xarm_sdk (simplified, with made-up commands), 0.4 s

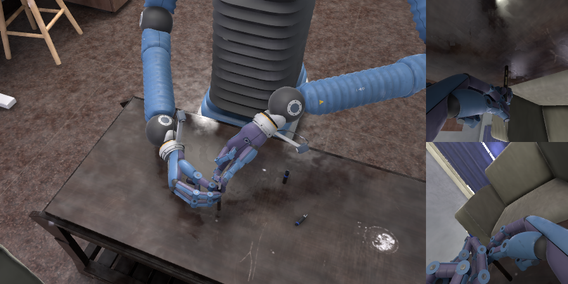R 792 111 97, 8 99 -13, 100 -8 3, 6, tips 15 30 144, 23 51 142, 7 52 143, -10 36 58. L 781 123 143, 98 -16 7, 4 59 81, 0, tips 15 -37 144, 24 -47 142, 6 -48 143, -9 -34 61. Camera 1203 262 807, -59 -23 -77, -37 93 0
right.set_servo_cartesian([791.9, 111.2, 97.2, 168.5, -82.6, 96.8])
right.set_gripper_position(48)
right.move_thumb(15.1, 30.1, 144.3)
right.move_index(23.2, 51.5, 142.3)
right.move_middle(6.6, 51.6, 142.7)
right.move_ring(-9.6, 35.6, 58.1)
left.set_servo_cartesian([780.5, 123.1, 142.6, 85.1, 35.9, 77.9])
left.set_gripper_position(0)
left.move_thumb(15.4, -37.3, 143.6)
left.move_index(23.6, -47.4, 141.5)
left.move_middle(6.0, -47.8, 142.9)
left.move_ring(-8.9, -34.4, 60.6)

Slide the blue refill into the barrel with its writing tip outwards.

right.set_gripper_position(0)
right.move_thumb(16.8, 48.1, 143.1)
right.move_index(21.4, 41.6, 138.0)
right.move_middle(6.1, 42.5, 138.3)
right.move_ring(-9.6, 35.7, 58.0)
left.set_servo_cartesian([780.5, 123.0, 142.9, 85.1, 36.0, 77.9])
left.set_gripper_position(40)
left.move_thumb(14.5, -31.1, 143.7)
left.move_index(23.7, -51.6, 141.6)
left.move_middle(6.0, -51.9, 141.8)
left.move_ring(-8.7, -31.7, 70.3)
